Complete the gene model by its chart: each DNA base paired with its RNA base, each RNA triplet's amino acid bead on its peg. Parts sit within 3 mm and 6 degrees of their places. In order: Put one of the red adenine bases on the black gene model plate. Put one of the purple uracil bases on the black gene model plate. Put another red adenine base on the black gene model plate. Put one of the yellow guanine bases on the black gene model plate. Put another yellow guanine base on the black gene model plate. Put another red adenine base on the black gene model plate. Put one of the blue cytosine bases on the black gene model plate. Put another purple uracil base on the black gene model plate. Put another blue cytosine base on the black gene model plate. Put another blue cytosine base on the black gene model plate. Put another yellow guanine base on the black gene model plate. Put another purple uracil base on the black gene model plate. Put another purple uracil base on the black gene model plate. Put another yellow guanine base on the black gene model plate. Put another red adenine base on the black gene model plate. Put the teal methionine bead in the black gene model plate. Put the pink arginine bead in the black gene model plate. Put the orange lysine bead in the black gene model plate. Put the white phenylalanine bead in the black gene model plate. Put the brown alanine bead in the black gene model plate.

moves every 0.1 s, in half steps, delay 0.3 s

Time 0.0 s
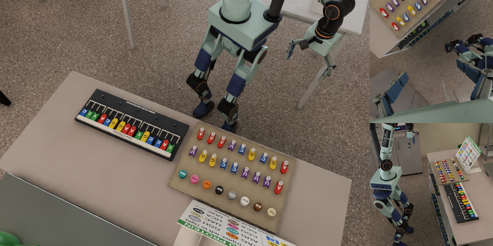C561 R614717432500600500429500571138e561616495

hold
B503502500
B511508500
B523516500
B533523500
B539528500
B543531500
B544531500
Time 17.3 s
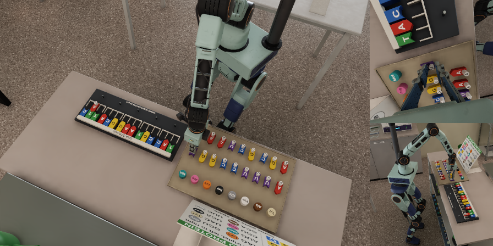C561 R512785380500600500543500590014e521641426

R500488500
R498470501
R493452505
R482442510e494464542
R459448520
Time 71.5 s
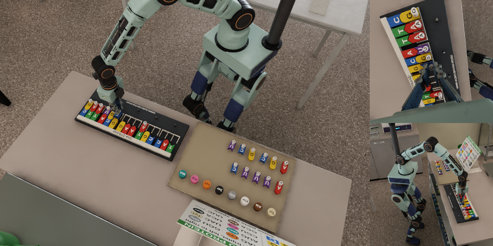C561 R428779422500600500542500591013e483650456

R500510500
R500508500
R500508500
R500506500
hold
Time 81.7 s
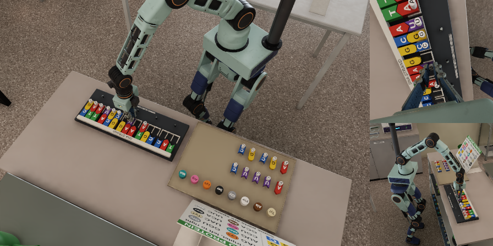C561 R443782415500600500541500591013e490646449

hold
R500506500500500500514
hold
hold
hold
R501492502
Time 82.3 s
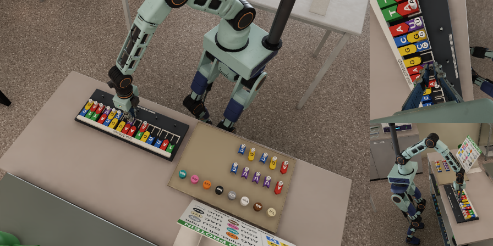C561 R443783415500600500541500591019e489647449

R500478500
R511470495
R529470486
R552478473
R577486461
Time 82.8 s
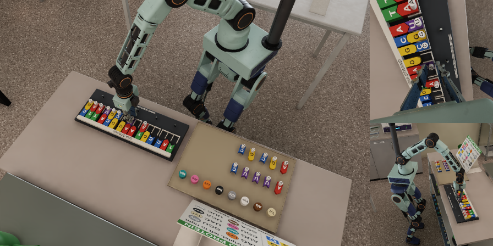C561 R443780415500600500541500591028e491644450

R593494453500498500500
R599498451
R597500452
R600500448499498498500
R601500450501496497500
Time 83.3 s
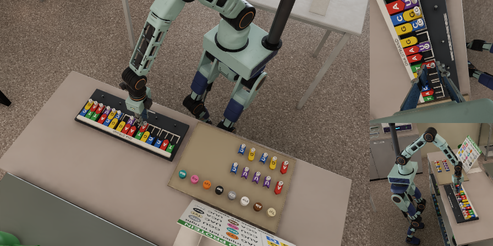C561 R464775404499600500540500592028e503637444

R599500451500496500500
R599500451500496500500e547492473
R599500451
R598500449499498498500
R600500448499496498500
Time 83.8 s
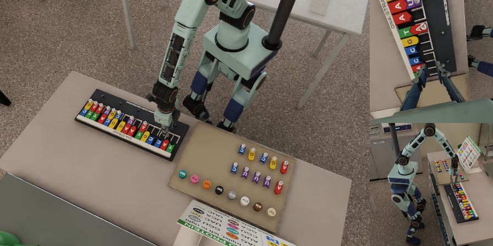C561 R489776392499600500538500592028e517634435

R600500448
R599500451500498500500
R601500450500498500500
R601500450500496500500
R596500450
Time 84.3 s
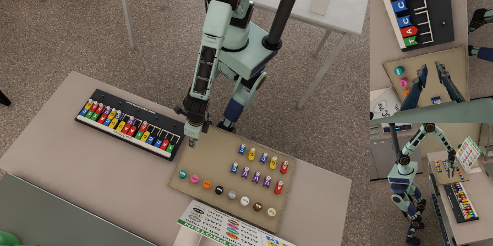C561 R516776379500600500536500593028e533634428

R598500449e544516477
R593500453e541516478
R583502460499498498500e540516481
R561506470
R532512484
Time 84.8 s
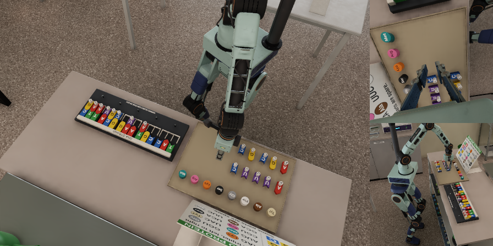C561 R544775366499600500534500594028e547638421

R512516493
R504516498
R502512499
hold
hold
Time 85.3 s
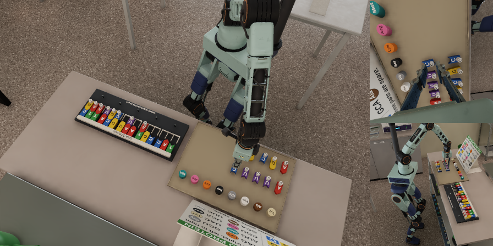C561 R555779361500600500533500594028e552642417

hold
R500508500
R501516502
R501524502
R499526503
R500518500
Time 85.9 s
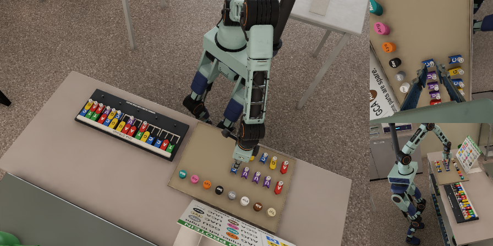C561 R555780361500600500533500594028e552643416

R499508498500500500480
R500504500
hold
hold
hold
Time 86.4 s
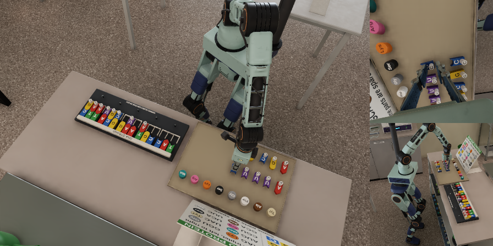C561 R555785361500600500533500594024e552646414

hold
hold
R500488500
R498470501
R493452503
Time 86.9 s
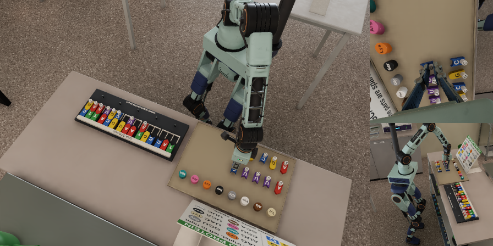C561 R555785361500600500533500594013e552646414

R482442510
R459448522
R435462532500502500500
R418480542
R409492546
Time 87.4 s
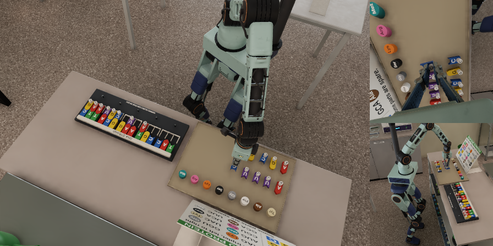C561 R552774362500600500533500594013e549638421

R403498548
R403500548501502502500
R405500547501504502500
R405500547e446494525
R405500547502502499500e444496526
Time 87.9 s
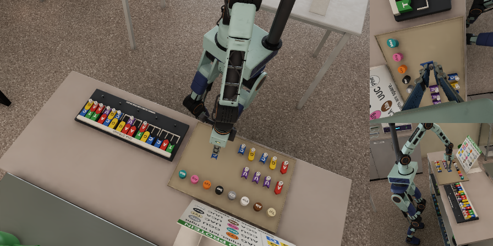C561 R526771375500600500534500594013e537632429

R405500547e450500526
R405500547500502500500e453500527
R407500547501504502500e455502526
R405500547e454504524
R405500547e454506524
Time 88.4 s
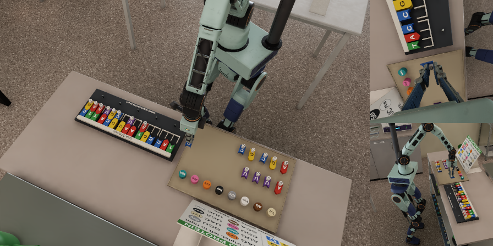C561 R500771387501600500536500593013e523631436

R405500547500502500500e455508526
R405500547500504500500
R407500547
R405500547
R405500547501502502500
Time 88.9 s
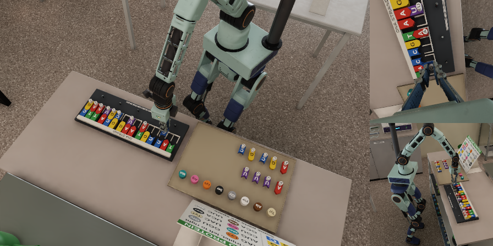C561 R476770399500600500538500592013e509633443

R405502547
R407504547
R414506543498502501500
R433512535
R452518525
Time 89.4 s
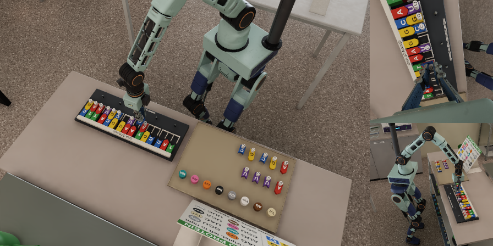C561 R450771411500600501540499592013e497639450

R476520510
R493518503
R500514500
R502510499
R500508500
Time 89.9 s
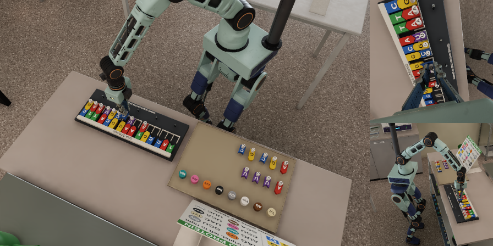C561 R436775418500600500541500591013e490645452

hold
hold
R500500500
hold
hold
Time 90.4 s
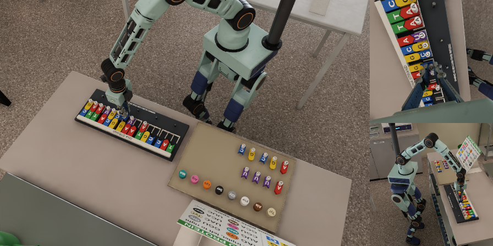C561 R436777418500600500541500591013e489645451

R502504499
R502508499500502500500
R502510499
R500510500
R499510498
R498510496
R498510496
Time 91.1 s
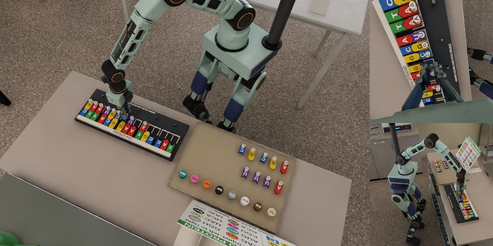C561 R436779418500600500542500591013e489647451

R499510498
R500510500
R500508500
R500506500
hold
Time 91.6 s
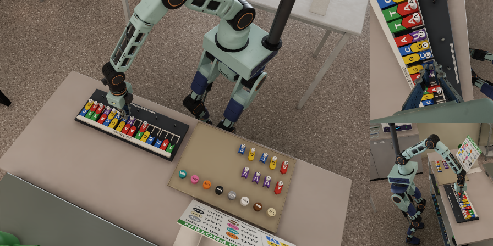C561 R436782417500600500542500591013e488648450

hold
R500502500500500500514
hold
hold
hold
R500492500
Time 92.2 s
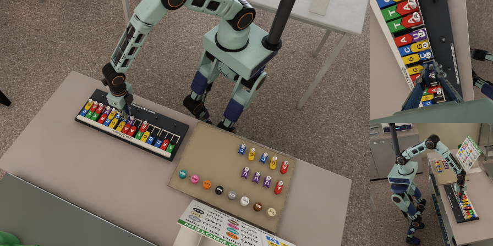C561 R436782417500600500542500591024e488649450

R500480500
R510472498
R527472493
R552478484
R581488476e538464492
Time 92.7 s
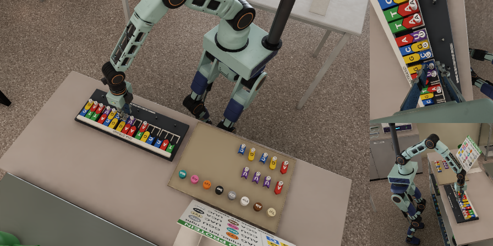C561 R438778417500600500542500591028e489646450

R598494471
R602498469
R607500469
R605500470
R605498470499498498500
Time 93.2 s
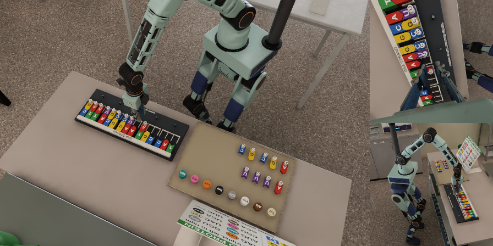C561 R459776411499600500542501591028e501637447

R605500470
R605500470
R604500468502500499500
R606500468
R602500469
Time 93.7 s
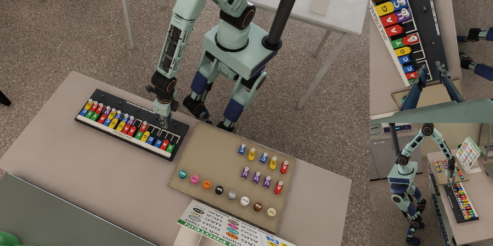C561 R487775404500600499541501591028e515631441

R605500470499498498500
R607500469
R602500469
R605500470
R607500469e555500485
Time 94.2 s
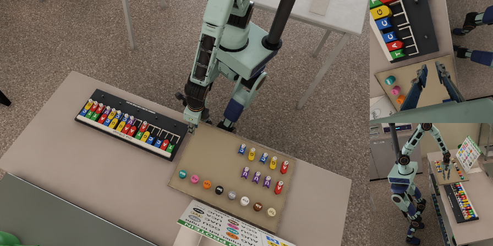C561 R516775395500600500540500592028e532629435

R607500469e553504486
R604500468500498500500
R604500468
R597500472
R586502476
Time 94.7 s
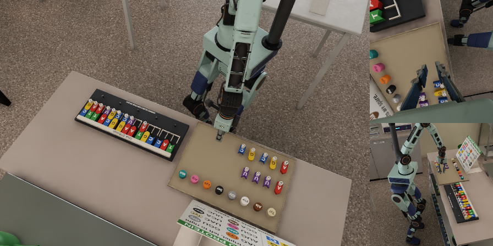C561 R545775388499600500540500592028e549629431

R562504482
R535512489
R512516497
R502516499
R499510498
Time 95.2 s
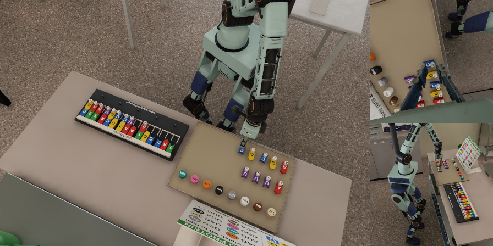C561 R565777382499600500540500592028e561632428

R500506500
hold
hold
hold
R500508500
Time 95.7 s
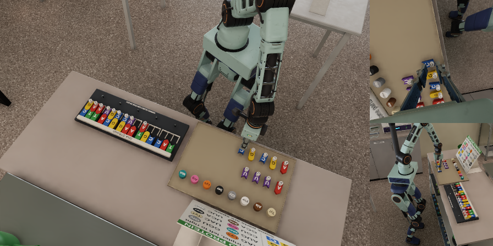C561 R565779382500600500539500592028e561633426

R500516500
R502524499
R502524499
R501518502
R500508500500500500480
R500504500
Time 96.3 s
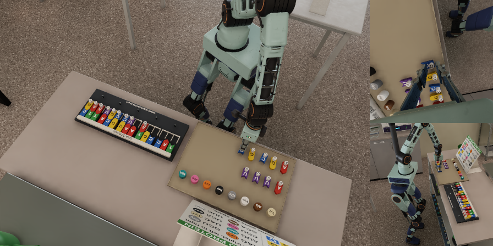C561 R565784382500600500540500592028e561636423

hold
hold
hold
hold
hold
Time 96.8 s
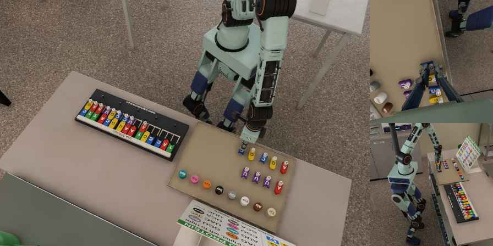C561 R565785382500600500540500592014e562637422

R500486500
R498468501
R490450502
R476442506
R449450513
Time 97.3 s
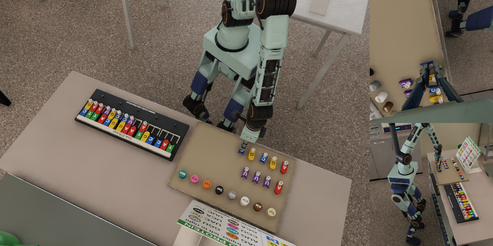C561 R565782382500600500540500592013e561635425

R421466519
R405482523
R395494525500502500500
R392498527e436494514
R392500527
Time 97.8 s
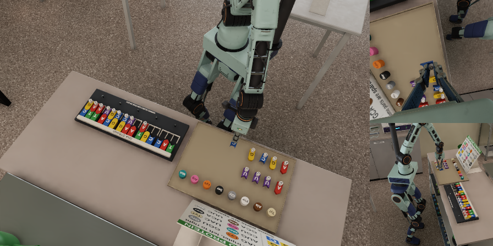C561 R547771387500600500540500592013e552627433

R392500527
R394500526
R394500526
R392500527
R394500526
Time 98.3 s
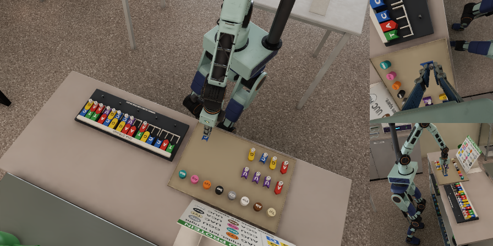C561 R517770393500600500540500592013e535626437

R394500526500502500500
R394500526
R392500527
R394502526501500502500
R395506525
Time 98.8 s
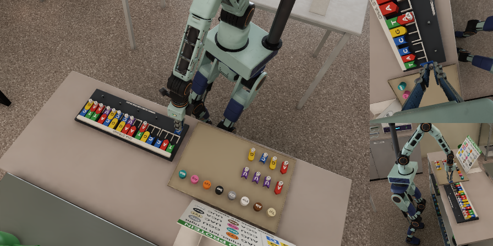C561 R487770400501600500541500591013e519629441

R415512521
R439516515
R466518508
R489518500
R499516498
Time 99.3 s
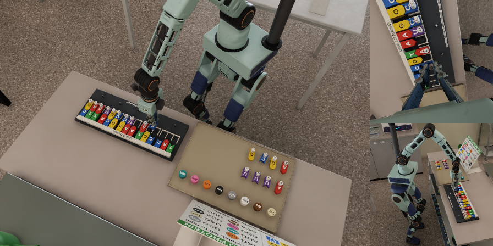C561 R466773405501600500541500591013e506635443

R502514499
R501510502
hold
R500500500
hold
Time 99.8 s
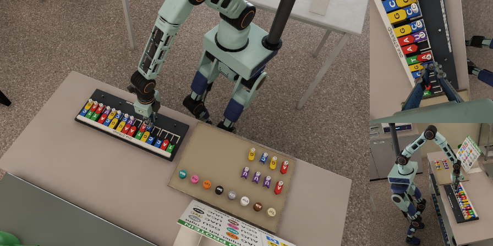C561 R464777405500600500541500591013e504638442

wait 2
R502504499
R502508499
R500510500
R500510500
R499510498
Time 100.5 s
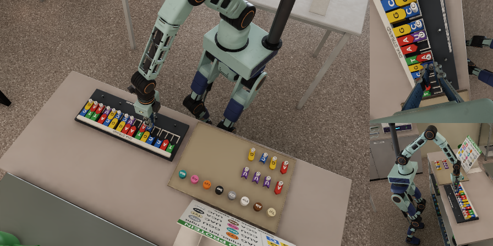C561 R465778405500600500541500591013e504638441

R498510496
R499510498
R500510500
R500510500
R500510500
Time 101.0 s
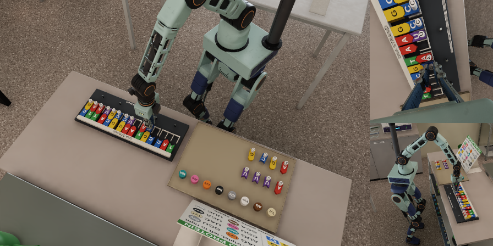C561 R464781405500600500541500591013e503640440

hold
hold
R500504500500500500514
hold
hold
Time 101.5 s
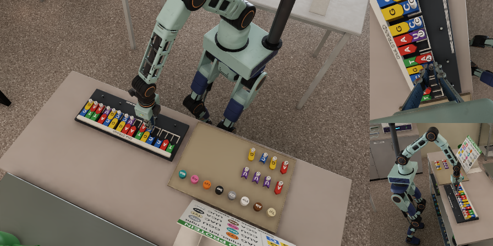C561 R464782405500600500541500591013e502641439

hold
R500492500
R500480500
R508472499e510482513
R524472494
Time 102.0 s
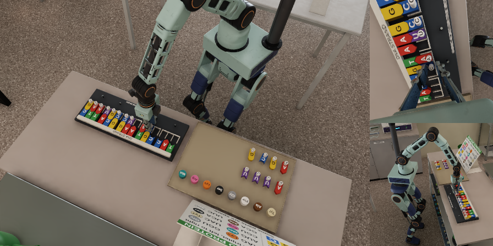C561 R464782405500600500541500591028e502641440

R546478487
R573486477500498500500
R594492475
R600496474500498500500
R600500474500496500500
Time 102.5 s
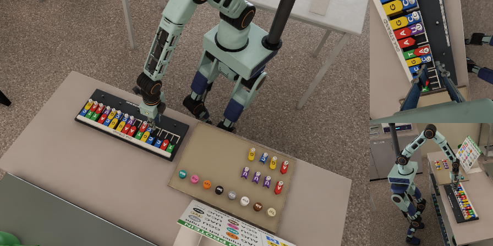C561 R477776402500600500540500592028e509635440

R598502475
R599500473499496498500
R604500473499496498500
R600500474502496499500
R600500474502496499500
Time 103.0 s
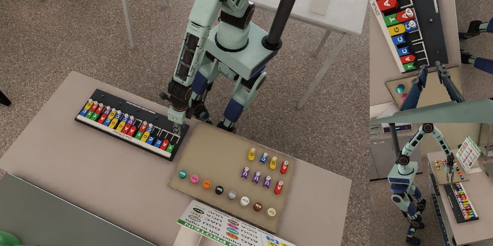C561 R502776396500600500538501593028e525631436

R599500473499496498500
R599500473499496498500
R602500474500496500500
R602500474500496500500e550502489
R600500474499496498500
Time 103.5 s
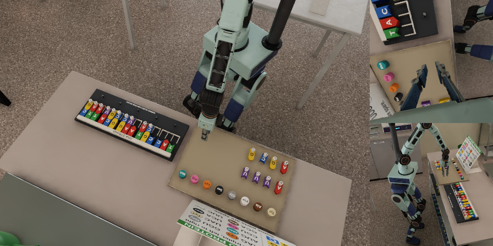C561 R529775389500600500534500594028e541629431

R599500473499496498500
R601500472
R602500474500498500500
R592500476500498500500
R578500479
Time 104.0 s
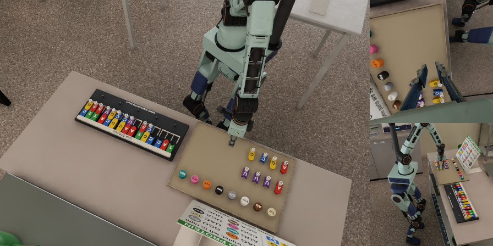C561 R557776382500600500531500595028e556631428

R553506486499498498500
R527514493
R509516496
R502514499
R500510500
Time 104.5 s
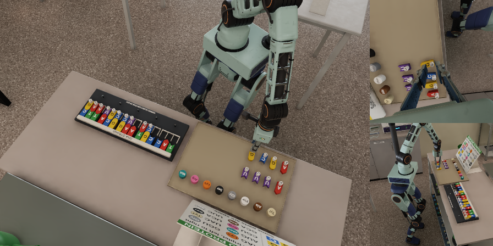C561 R575777378500600500530500596028e566634426

hold
R500502500
hold
hold
R498508501500502500500
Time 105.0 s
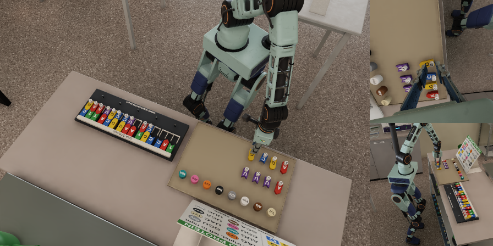C561 R576779378500600500530500596028e567636425

R498516501
R498524501
R500524500
R500518500
R500508500500500500480
R500504500
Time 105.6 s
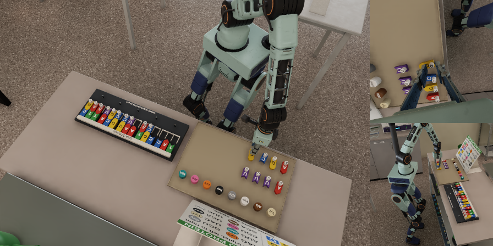C561 R575783378500600500530500595028e567639422

R500504500
hold
hold
R500488500
R498472501
